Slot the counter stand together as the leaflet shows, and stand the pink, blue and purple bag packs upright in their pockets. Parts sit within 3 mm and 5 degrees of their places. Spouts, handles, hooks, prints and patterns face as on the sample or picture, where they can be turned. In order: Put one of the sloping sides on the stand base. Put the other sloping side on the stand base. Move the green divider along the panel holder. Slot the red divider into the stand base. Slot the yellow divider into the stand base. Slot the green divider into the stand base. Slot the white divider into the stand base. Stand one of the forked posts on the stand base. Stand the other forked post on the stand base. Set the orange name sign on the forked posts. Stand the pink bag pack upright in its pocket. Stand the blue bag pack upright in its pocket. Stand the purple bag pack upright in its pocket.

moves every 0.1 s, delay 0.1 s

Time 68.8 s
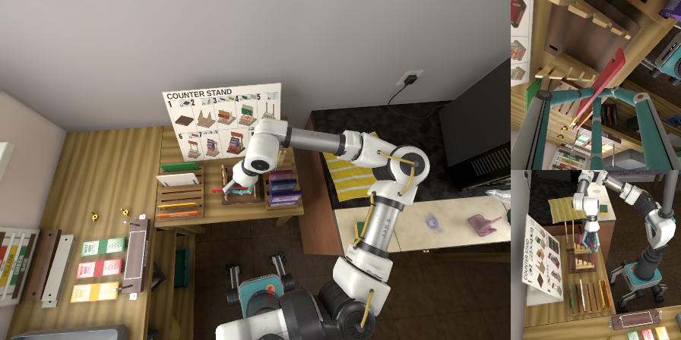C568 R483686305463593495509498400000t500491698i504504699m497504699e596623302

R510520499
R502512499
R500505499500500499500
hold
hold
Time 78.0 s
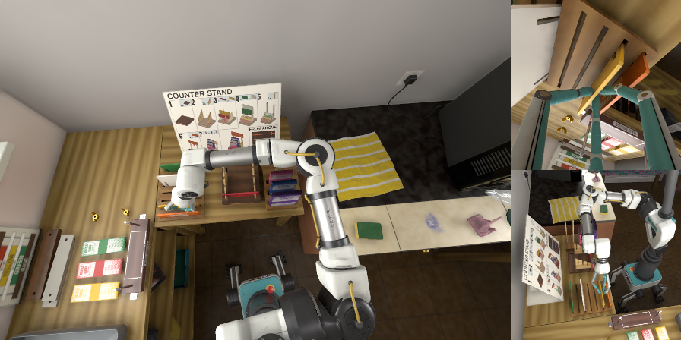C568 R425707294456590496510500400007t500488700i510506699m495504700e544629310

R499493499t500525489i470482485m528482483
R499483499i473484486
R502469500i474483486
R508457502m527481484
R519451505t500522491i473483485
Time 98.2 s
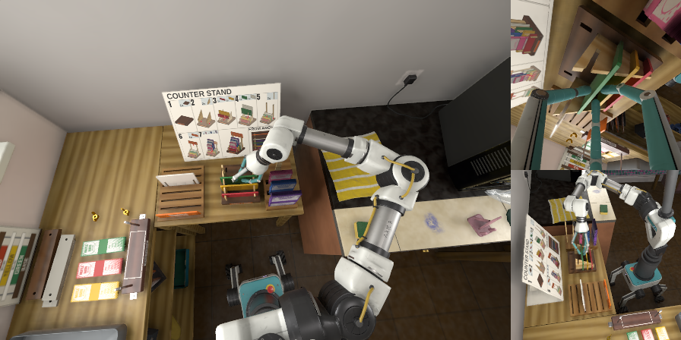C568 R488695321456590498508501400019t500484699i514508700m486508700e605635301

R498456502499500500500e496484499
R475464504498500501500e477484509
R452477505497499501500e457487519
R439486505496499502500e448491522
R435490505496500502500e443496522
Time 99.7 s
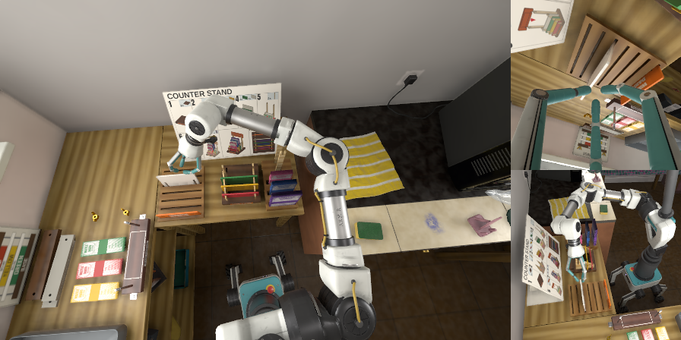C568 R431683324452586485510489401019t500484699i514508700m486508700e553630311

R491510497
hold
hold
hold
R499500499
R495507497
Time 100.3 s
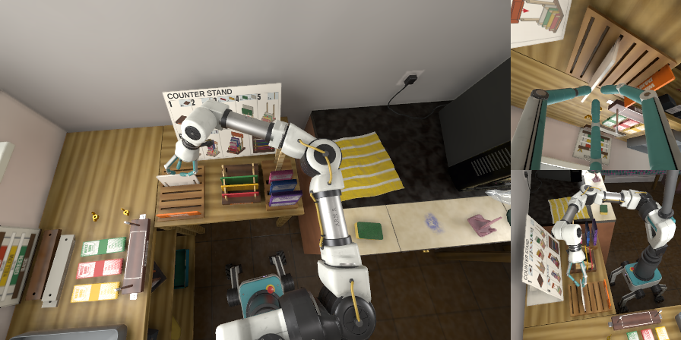C568 R428687324451586486510489401019t500484699i514508700m486508700e549632311

R491515496
R488521495
R487522495499500500500
R488520495
R490517495t500502500i498498500m503499500
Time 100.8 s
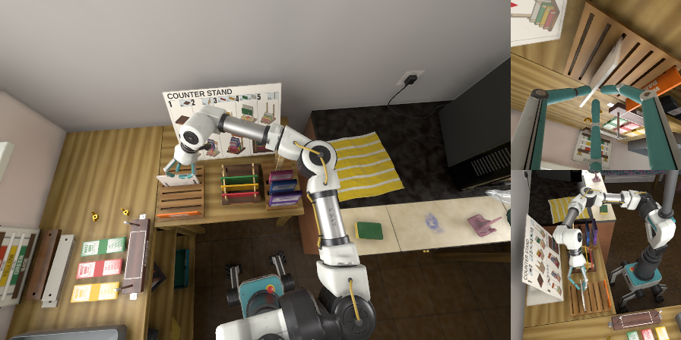C568 R424694322451586485510489401019t500484699i514508700m486508700e545636311

R494511497t500504500i496497500m505498500
R496504498t500504500i496497500m505497500
Rt500504500i496498500m504497500
Rt500505500i495498500m504497500
Rt500499500i495497500m505497500
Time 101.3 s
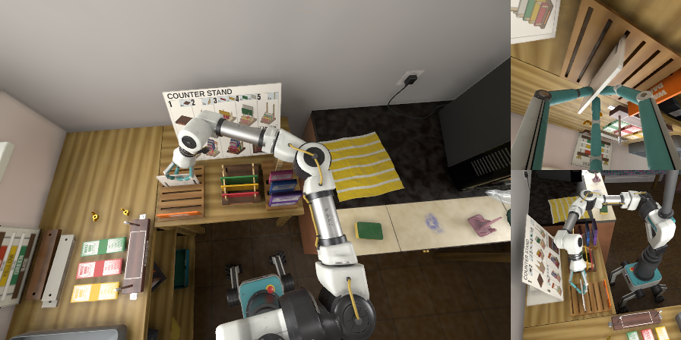C568 R422697322451586485510488401009t500488700i510506700m491505700e544638311

Rt500499500i500499500m505496500
Rt500506498i495496497m505496497
Rt500516494i484490492m516490491
Rt500524490i473484486m526484485
Rt500526489i471482484m529482483
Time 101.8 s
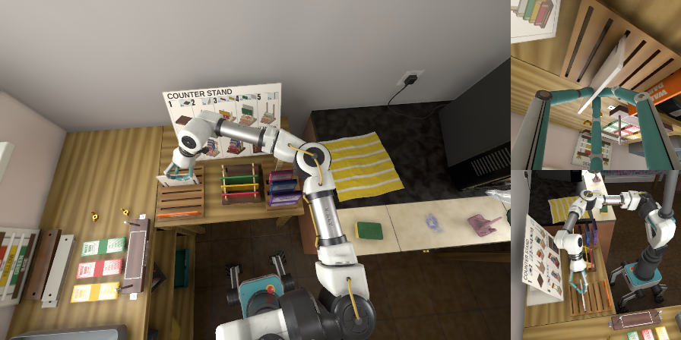C568 R422697322451586485510488401002t500490699i505504699m496504699e544638311

R500493498
R500483498t500524490
R501469499m527481484
R503457499
R508449499501500500500
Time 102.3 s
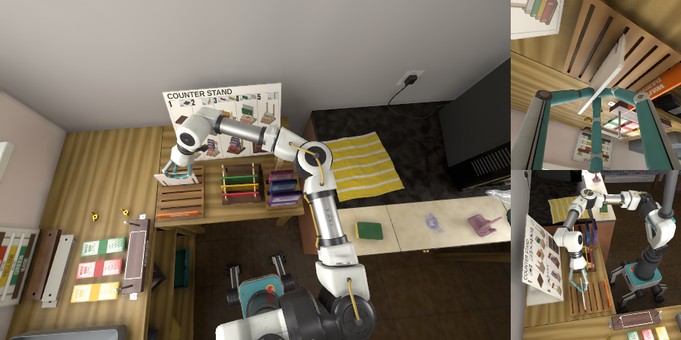C568 R422689322451586485510489401000t500491699i504504698m496504699e544634311

R515445500
R524446501
R534450501501500500500e527476497
R543456502502500500500e537479497
R551464502503500500500e545484497
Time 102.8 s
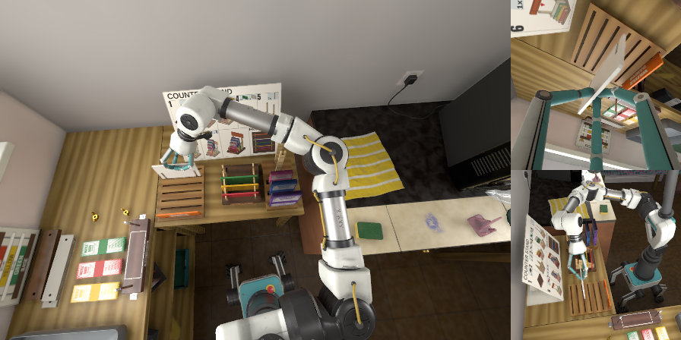C568 R431670323451586487510490401000t500491699i504504698m496504699e550625310

R558472503e552490496
R562479504502500500500
R565482504502500500500
R565484503503500500500
R565485503503501500500
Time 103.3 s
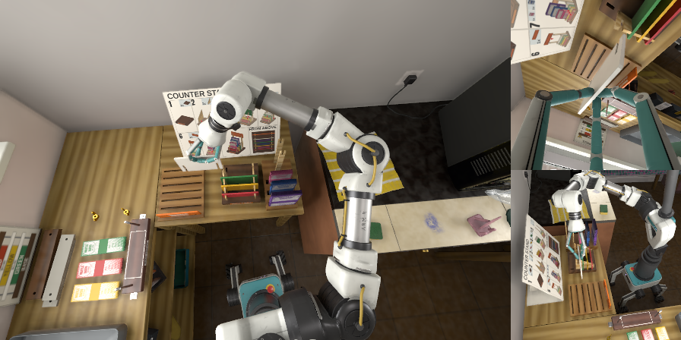C568 R456660326450586490509494401000t500491699i504504698m496504699e572620308

R566486503503500499500
R562491503503500499500
R557502503
R543513502502500500500
R525521501e526513492
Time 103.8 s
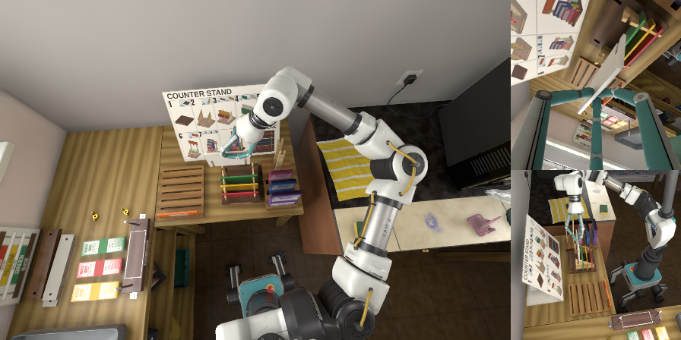C568 R482657328450586494509498400000t500491699i504504698m496504699e595622303

R510520500
R502513499500500499500
hold
hold
R499499498
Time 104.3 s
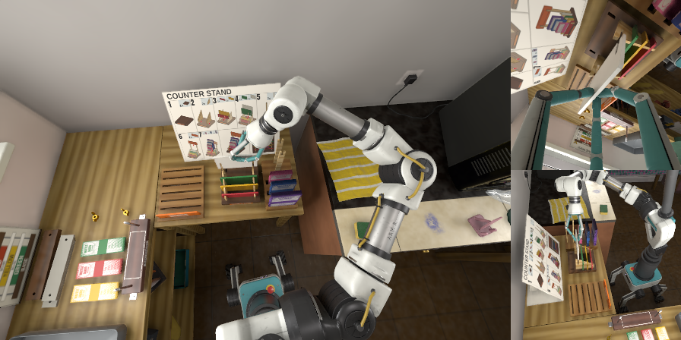C568 R486663328450587495509499400000t500491699i504504698m496504699e601625300

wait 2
Rm526480485
R499500499
R497503499
R497506499500501499500
R497506499
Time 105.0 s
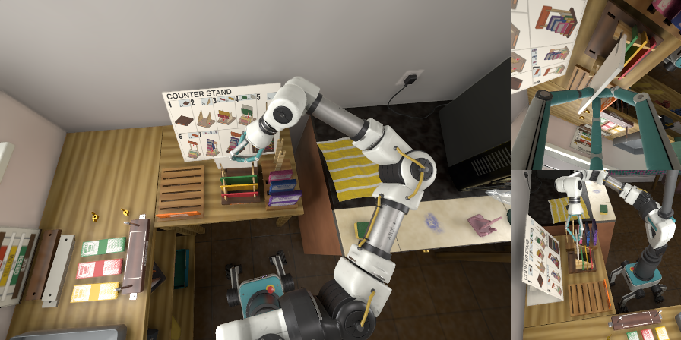C568 R486663328450587495509499400000t500491699i504504698m496503699e601625300

R498506499
R499505499
R499507499
R500509499
R500512499
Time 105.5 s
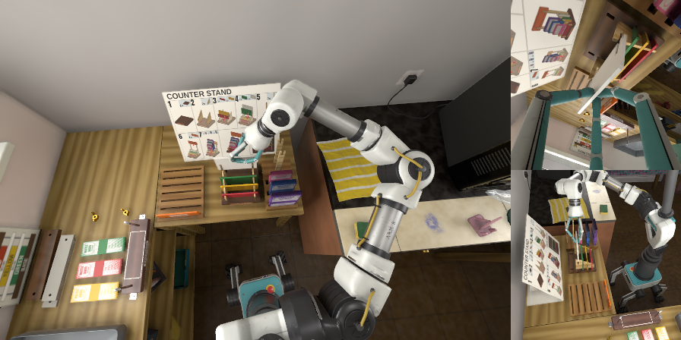C568 R485667328451587495508499400000t500491699i504504698m496503699e601626300

R500515499
R500518499
R499520498
R499518499
R500514499
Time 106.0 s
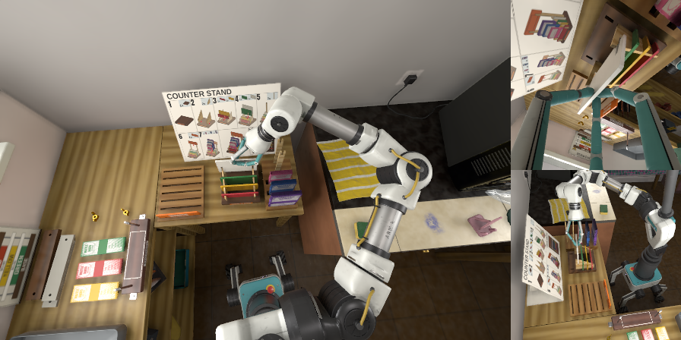C568 R485674328451587495508499400000t500491699i504504698m496503699e603630301

R499509499
Rm525481485
R499502498
hold
hold
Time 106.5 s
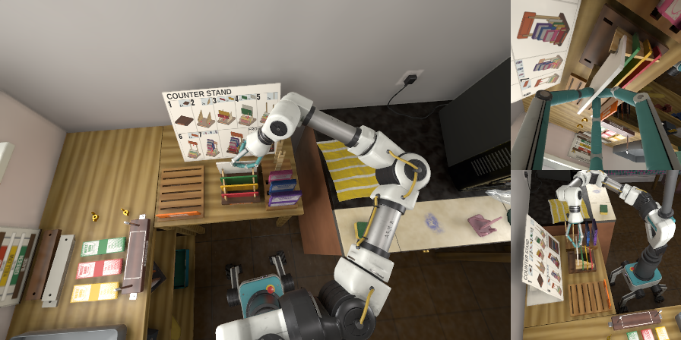C568 R486677328451587495508499400000t500491699i504504698m496503699e603631301

hold
R499500499501499500500
R500501499501498500500
R500503499
R500504499
R499504499
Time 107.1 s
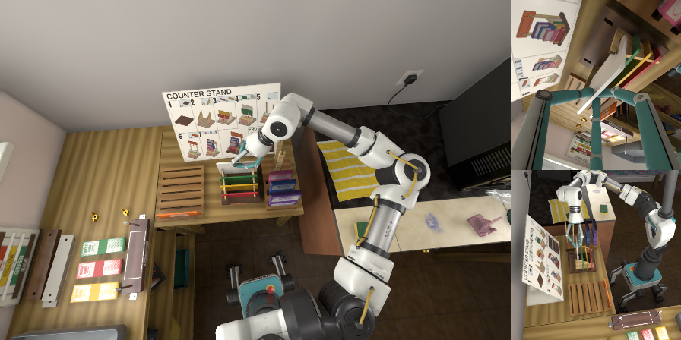C568 R486678328451587495509499400000t500491699i504504698m496503699e603632301

R499504499
R499505499
R499506499
R499507499
R500507499
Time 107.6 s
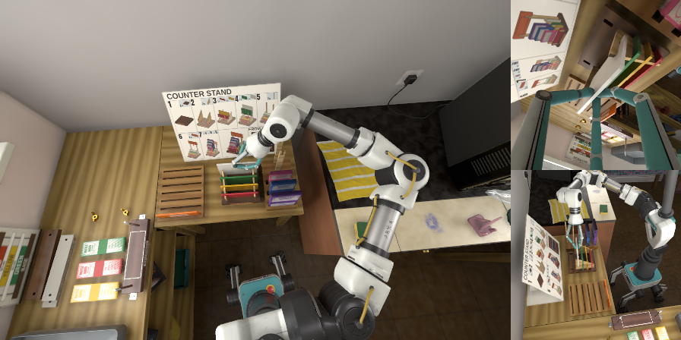C568 R486681328451587495509499400000t500491699i504504698m496503699e603633301

R500505498t499525490i473482484m525481486
hold
hold
R499499499
hold
hold
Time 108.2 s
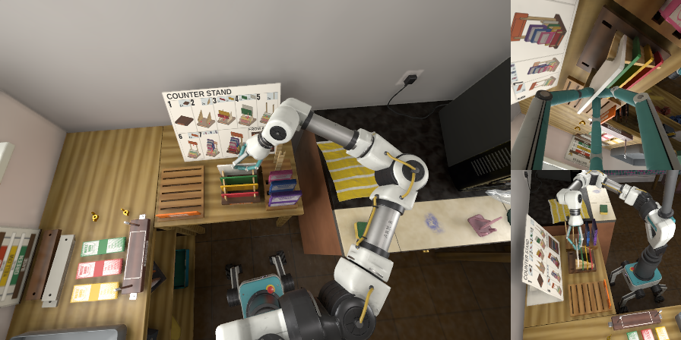C568 R486683328451587495509499400000t500491699i504504698m496503699e604634301

R499503499
R500507498
R500511498
R500512499t499525489
R500513499
R499513499
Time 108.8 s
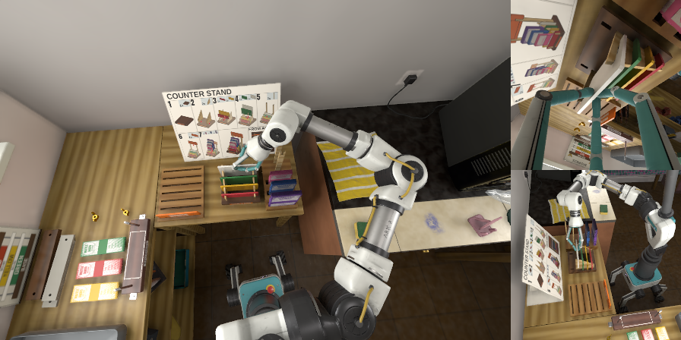C568 R486686328451587495509499400000t500491699i504504698m496503699e604635301

R499513499
R499512499
R500512499
R500511499
R500508499
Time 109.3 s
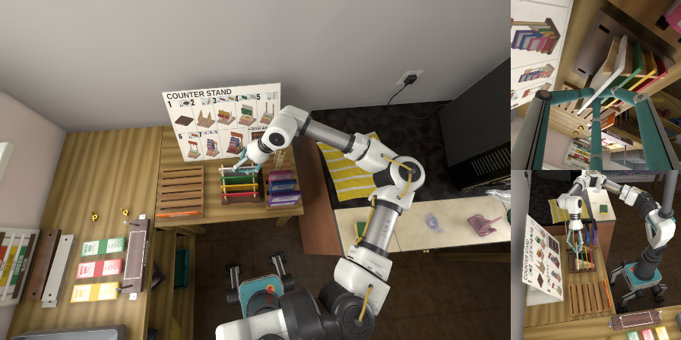C568 R486692328451587495509499400000t500491698i504504698m496503699e605638301

Rt499525490i474482485
R499504499500500500500t499525490
Rt499525490
Rt499525489
Rt499525489
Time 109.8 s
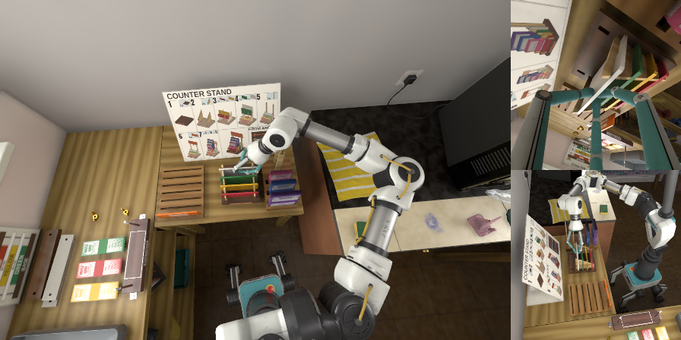C568 R486693329450587495509500400000t500491698i503504698m496504699e605639302

R499502499t499525489i475481485e502499499
R500500499t499525490
R500499499500500500500t499513496i487490494m513490494
R500499499t500500499i499500500m500500501
Rt500499500i501500500m499500500
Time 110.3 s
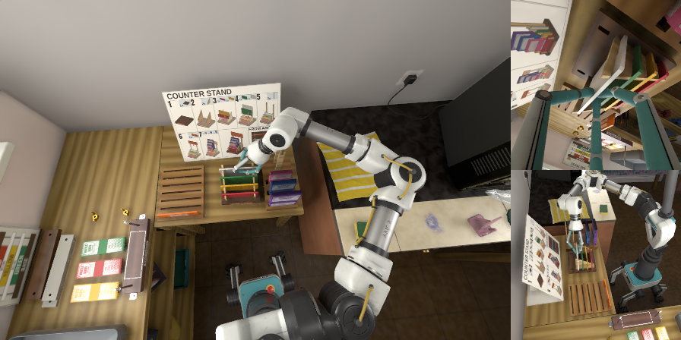C568 R486692328450586495510500400001t500490699i504504699m495504699e605638301

R499499499t500499500i501500500m499500500
Rt500499500i502500499m499500499
Rt500498499i502501499m498501499
Rt500494500i508503500m492503499
Ri510503501m491504500
R500497498t500496501i507502501m493502501
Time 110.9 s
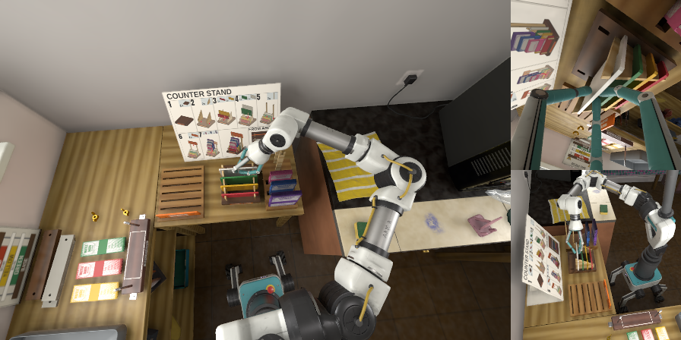C568 R486692328450586495509500400015t500484698i510508698m489507699e605638301

R505489499t500499501i503501501
R511478500500500499500
R518466503501500494500
R522458507502500488500
R520459509502500482500
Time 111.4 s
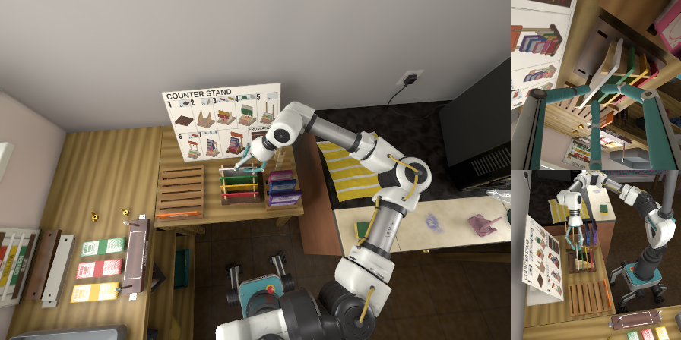C568 R490685329453588495509500400023t500482700i515509700m484509700e606636300

R517464510502500478500
R513471511502500476500
R512474512502500476500
R511476512502500476500e457465505
R511477511502499476500
